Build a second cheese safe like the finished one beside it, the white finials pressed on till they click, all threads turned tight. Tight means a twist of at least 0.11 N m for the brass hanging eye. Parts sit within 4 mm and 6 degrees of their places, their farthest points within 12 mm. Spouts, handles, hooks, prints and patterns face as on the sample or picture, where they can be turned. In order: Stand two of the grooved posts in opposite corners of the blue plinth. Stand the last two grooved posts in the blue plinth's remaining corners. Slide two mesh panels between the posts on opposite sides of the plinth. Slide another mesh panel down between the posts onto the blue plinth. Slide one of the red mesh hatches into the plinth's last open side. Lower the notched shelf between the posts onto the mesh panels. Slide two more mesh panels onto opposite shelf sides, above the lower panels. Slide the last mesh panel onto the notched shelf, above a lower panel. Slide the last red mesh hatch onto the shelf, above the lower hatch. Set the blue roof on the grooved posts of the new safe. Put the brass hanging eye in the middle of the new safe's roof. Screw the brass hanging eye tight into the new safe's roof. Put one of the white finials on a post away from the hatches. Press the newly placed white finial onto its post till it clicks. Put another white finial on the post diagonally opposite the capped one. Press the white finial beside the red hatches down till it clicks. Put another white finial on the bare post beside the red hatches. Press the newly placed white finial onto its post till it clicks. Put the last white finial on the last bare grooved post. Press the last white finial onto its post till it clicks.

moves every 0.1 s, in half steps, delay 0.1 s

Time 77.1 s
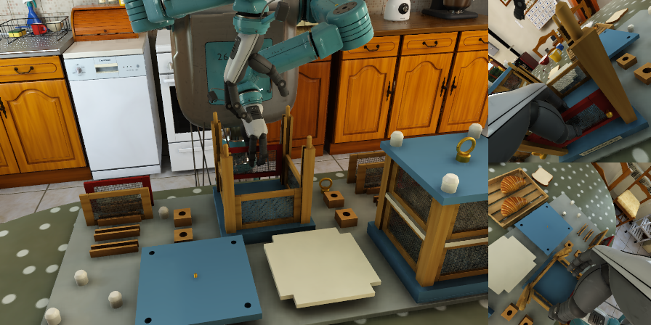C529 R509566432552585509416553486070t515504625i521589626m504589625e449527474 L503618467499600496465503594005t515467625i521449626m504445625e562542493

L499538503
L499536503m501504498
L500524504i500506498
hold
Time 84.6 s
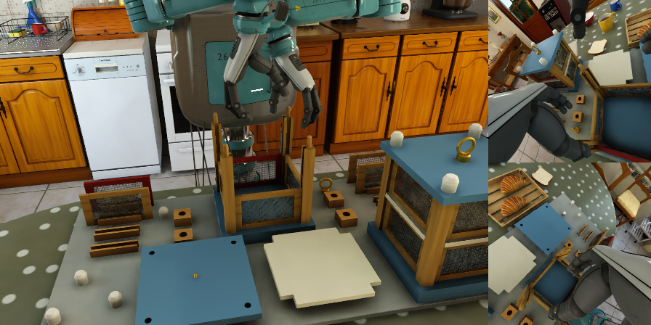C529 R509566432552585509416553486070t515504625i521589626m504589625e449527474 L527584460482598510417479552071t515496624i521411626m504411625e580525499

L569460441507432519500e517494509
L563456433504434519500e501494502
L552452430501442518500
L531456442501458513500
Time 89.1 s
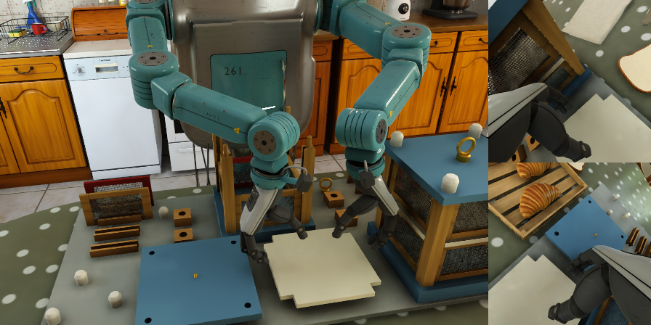C529 R515622392552585509416553486070t515504625i521589626m504589625e456555437 L552623398458591493411457486071t515496624i521411626m504411625e584550458

R502526499 L499528498
R502534499 L499534498
R503532501 L499532498
R505524501 L496522500
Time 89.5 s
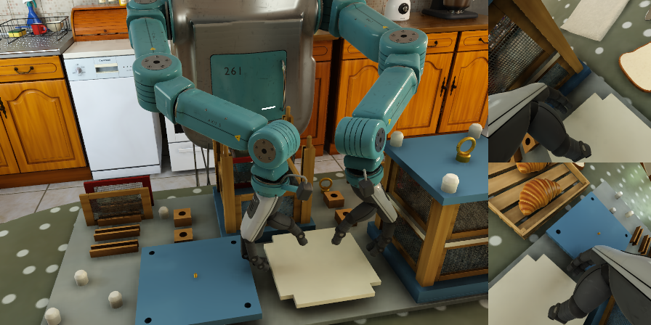C529 R515627391552585509416553486070t515504625i521589626m504589625e458557438 L551628397458590493411457485071t515496624i521411626m504411625e582552458

R507512500 L493514500
R510504501 L492504498
R510502501 L490500499
R511500503 L487500498
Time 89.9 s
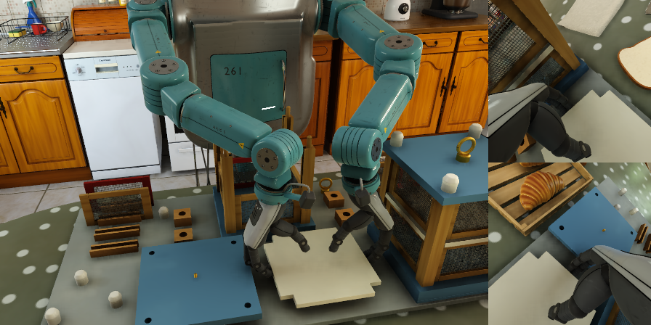C529 R517630392552585509416553486070t515504625i521589626m504589625e461559439 L550631397458591493411458485071t515496624i521410626m504410625e580554458

R513498502 L487498498i500501500
R511484503 L490484499
R508466502501500497500i500497500 L492466498i500504500m500503500e507474496
R505436501m500496500 L493436500m500505500
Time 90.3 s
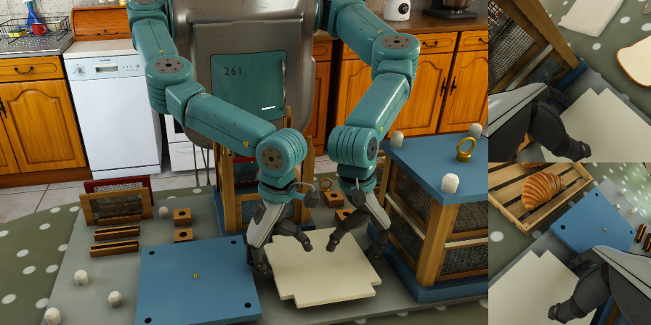C529 R518629392551585508416552486073t515504625i521593625m504593625e462558439 L549630397459591493410458485074t515496624i521407625m504407625e579554458

R504412502i500494500m500495500 L491412501i500506500m500506500
R500396500m500494500e476444484 L488396500i500506500
R497390502i500493501m500493500e477438485 L486392499i500507501m500507500
R496388500m500493500 L481390499m500507500
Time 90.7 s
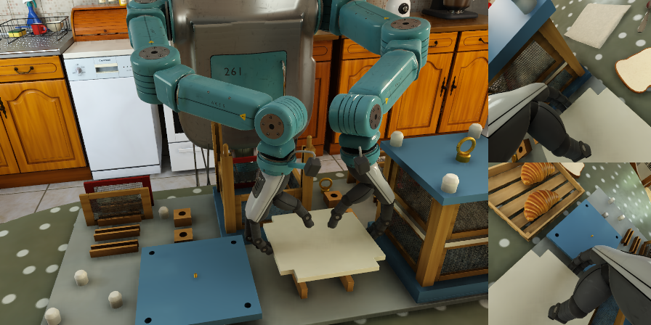C529 R517613391552585508416552486073t515505625i521592625m504593625e457550436 L549613397459591492410458485074t515496624i521408625m504407625e582544457

R496388500i500493501m500492500 L480388498i499507501m500508500
R496388500i500493500 L480388498i499508501
R494390501i500492500m499492499 L481390499m500508500e486442499
R494404506 L477404504i500508500e484446500
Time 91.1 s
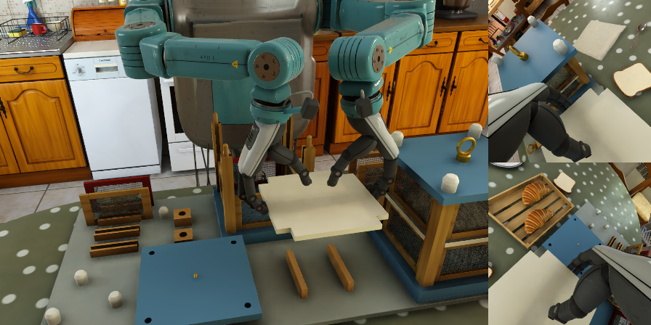C529 R514586391551585508416552487072t515505625i521591625m504591625e453536434 L546587396459591493410458485073t515496624i521409625m504409625e582530457

R491420512m500492499 L473420509i500508500m500508499
R481444523e462466499 L463444520i500508500
R469464534i500493501e445464497 L451464531i500508500m500508499
R457482549m500492500e423478499 L439484545i500508500
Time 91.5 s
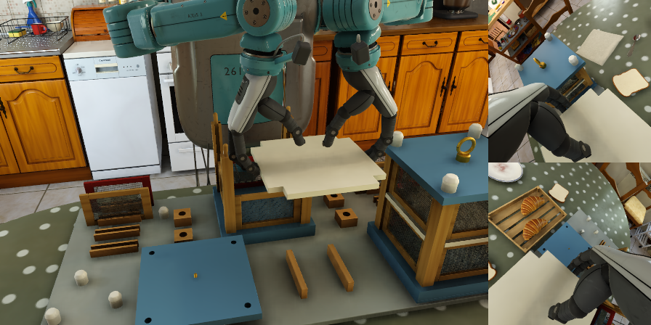C529 R510573393551585508416552487071t515505625i521590625m504590625e449530434 L543574398459591492410459485072t515496624i521410625m504410625e580524457

R450494557501498497500i500492500e416480503 L432494554m500508500e495478503
R456502551i500492500e429486505 L439502550i500508500e490478503
R470500541e448492507 L451500538
R487500526i500492500m500492500 L469502523
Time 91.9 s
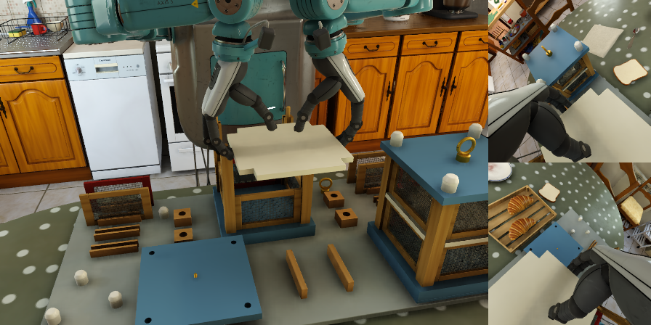C529 R498571404551585508416552486070t515505625i521590625m504590625e430525435 L531572409460591492410459485071t515496624i521410625m504410625e579519458

Li500509501m500509500
hold
Ri500492501
Rm500491500
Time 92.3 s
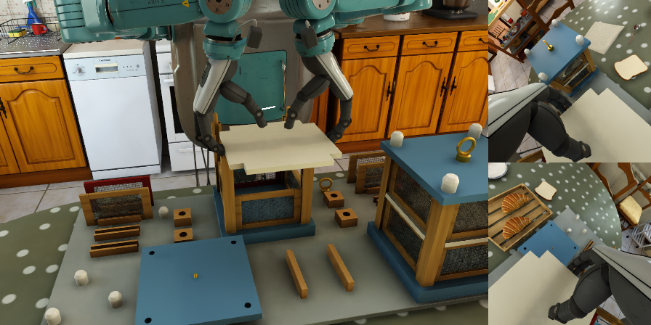C529 R497571405551586508416552486070t515504625i521590625m504590625e429525435 L529572411459591493410459485071t515496624i521410625m504410625e579519458

Lm500509499 B499500500
Rm500491500 B491500500
Li500509500 B477500500
Ri500491500 L490498506499500503500 B462500500
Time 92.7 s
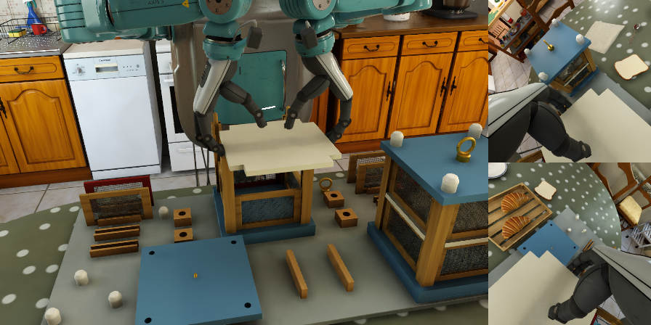C529 R496571406551586509416552486070t515505625i521590626m504590625e429525436 L529572412459591493410459485071t515496624i521410626m504410625e579519460

B451500499
B446500499
B447500499
Li499509500 B453500500
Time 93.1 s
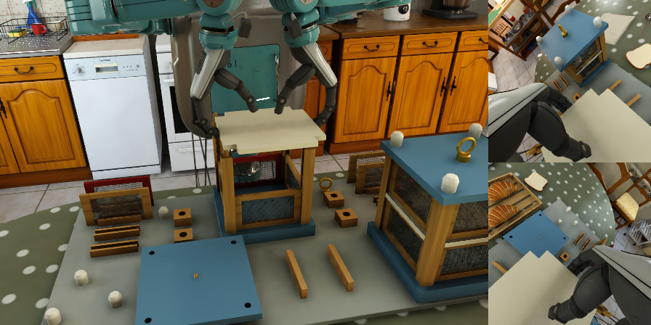C529 R492571430551586508416552486070t515505625i521589625m504589625e424525462 L525572435460591493410459484071t515496624i521411625m504411625e574519485

L490500499 B463500500
B477500500
hold
hold
